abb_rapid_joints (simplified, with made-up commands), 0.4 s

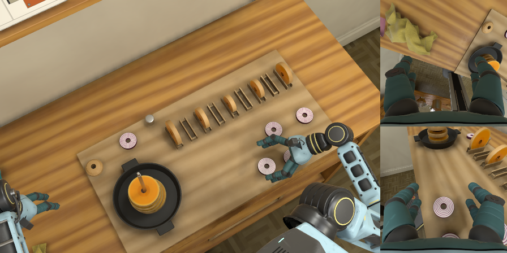R joints -50 15 51 123 101 -82 8, 261 -354 75, 55 64 -54, 76 -66 0, 91, tips 19 -54 131, 19 54 131, -19 54 131, -19 -55 132. L joints 108 24 -98 53 -77 99 -61, 596 203 293, 0 0 -100, 0 -100 0, 112, tips 19 66 131, 19 -66 131, -19 -66 131, -19 66 131. Torso joints 734. Base. Camera 145 127 1408, 25 -29 -92, -78 -62 -2
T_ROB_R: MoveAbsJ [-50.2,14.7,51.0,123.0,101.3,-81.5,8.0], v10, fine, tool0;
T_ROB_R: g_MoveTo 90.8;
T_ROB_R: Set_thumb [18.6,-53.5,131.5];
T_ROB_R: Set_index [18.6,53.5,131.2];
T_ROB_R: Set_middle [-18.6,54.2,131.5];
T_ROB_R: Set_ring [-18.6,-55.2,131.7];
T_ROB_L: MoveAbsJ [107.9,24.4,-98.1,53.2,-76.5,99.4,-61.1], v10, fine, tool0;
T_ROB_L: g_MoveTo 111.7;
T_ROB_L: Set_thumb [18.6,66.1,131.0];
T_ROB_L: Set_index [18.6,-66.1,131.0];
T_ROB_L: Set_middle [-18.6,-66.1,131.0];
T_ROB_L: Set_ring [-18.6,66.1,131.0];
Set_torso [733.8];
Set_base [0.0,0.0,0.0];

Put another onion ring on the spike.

T_ROB_R: MoveAbsJ [-48.6,14.0,46.9,118.1,98.7,-80.0,3.2], v80, fine, tool0;
T_ROB_R: g_MoveTo 74.5;
T_ROB_R: Set_thumb [18.6,-44.3,131.0];
T_ROB_R: Set_index [18.6,44.2,130.9];
T_ROB_R: Set_middle [-18.6,45.0,131.3];
T_ROB_R: Set_ring [-18.6,-45.4,131.2];
